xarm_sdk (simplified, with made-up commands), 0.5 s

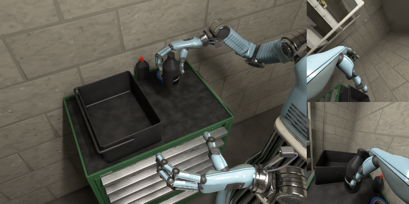R 379 -443 1181, 34 31 -89, 87 -45 18, 72, tips 16 40 128, 25 129 128, 6 128 128, -11 125 122, -28 128 106. L 571 4 1361, 8 -100 2, -100 -8 -4, 108, tips 16 -23 126, 25 -155 127, 7 -155 127, -11 -156 122, -28 -156 103. Camera 754 270 1897, -25 -61 -75, -91 41 -3
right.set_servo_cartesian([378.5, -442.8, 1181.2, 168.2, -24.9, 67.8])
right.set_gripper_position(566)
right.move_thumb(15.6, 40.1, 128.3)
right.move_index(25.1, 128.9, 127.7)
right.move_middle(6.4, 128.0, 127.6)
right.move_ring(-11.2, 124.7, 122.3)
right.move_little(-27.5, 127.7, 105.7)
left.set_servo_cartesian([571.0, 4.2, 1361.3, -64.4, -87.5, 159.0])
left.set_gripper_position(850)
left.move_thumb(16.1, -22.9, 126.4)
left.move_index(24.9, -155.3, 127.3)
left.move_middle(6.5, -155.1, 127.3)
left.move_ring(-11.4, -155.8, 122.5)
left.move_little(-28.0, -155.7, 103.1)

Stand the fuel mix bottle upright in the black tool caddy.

right.set_servo_cartesian([492.5, -438.6, 1201.9, 168.1, -25.1, 56.7])
right.set_gripper_position(449)
right.move_thumb(16.1, 46.1, 129.0)
right.move_index(24.7, 121.6, 127.7)
right.move_middle(6.4, 124.8, 127.4)
right.move_ring(-11.2, 124.5, 122.2)
right.move_little(-27.5, 127.5, 105.8)
left.set_servo_cartesian([571.0, 4.5, 1361.2, -63.7, -87.4, 158.2])
